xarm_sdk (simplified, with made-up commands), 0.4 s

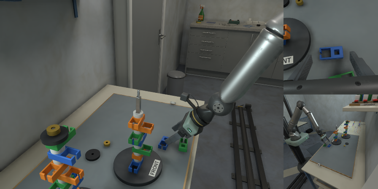R 574 107 73, 64 -7 -76, -11 -99 -1, 78. Base. Camera 496 734 566, 27 -84 -46, -95 -32 2
arm.set_servo_cartesian([574.5, 107.1, 73.1, -179.5, -40.1, -6.5])
arm.set_gripper_position(603)
base.move(0.0, 0.0, 0.0)

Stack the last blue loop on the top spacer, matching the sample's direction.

arm.set_servo_cartesian([597.3, 105.7, 37.2, -180.1, -39.9, -6.6])
base.move(0.0, 0.1, 0.0)
